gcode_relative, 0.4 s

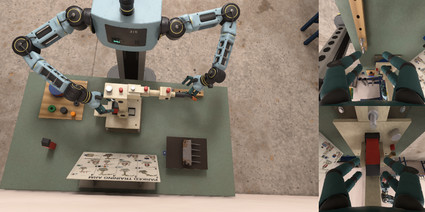R 407 -65 178, -2 71 -70, -100 -2 1, 51, tips 19 -33 130, 19 34 131, -19 33 131, -19 -33 131. L 273 350 181, 0 -51 -86, 100 0 0, 45, tips 18 31 131, 19 -31 131, -19 -30 131, -19 30 131. Base. Camera 797 96 1325, -33 9 -94, -5 99 11

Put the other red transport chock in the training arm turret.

T1 G91 G1 X17.2 Y-80.2 Z45.9 A-10.5 B7.0 C-19.7 S52.3
T1 M100 (thumb) 0.0 0.1 1.0
T2 G91 G1 X-0.1 Y-0.3 Z0.2 A0.0 B0.0 C0.0 S45.3
